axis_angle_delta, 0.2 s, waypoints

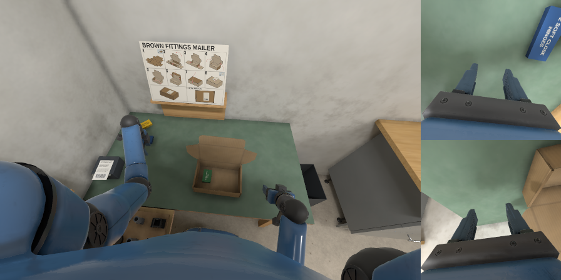R 371 -240 146, 58 1 -82, -1 100 0, 60. L 523 438 105, 0 -1 -100, 99 13 0, 53. Base. Head 8 55. Camera 101 9 876, 57 8 -82, 14 -99 0

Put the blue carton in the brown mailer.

right position: 0.0 0.1 0.0
left position: 0.0 0.0 0.0; rotation: 0.36 -0.48 0.80 0.2
base: 0.3 0.1 0.0
head: -0.1 0.0
